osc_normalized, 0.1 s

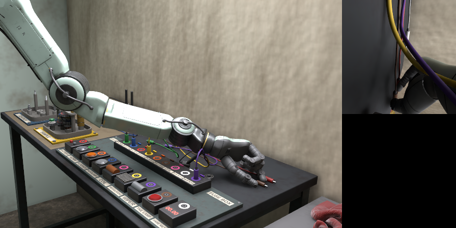R 335 -709 15, -37 -78 -50, 88 -47 8, 9, tips 19 36 148, 21 76 150, 8 52 90, -13 48 79. Base. Camera -654 -830 476, 89 36 -27, 38 -93 2

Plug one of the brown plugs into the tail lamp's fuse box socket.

[-0.001, -0.002, 0.000, 0.000, 0.000, 0.000, 0.83, 0.000, 0.000, 0.000, 0.000, 0.000, 0.000, 0.000, 0.000, 0.000, 0.000, 0.000, 0.000, 0.000, 0.000, 0.000]
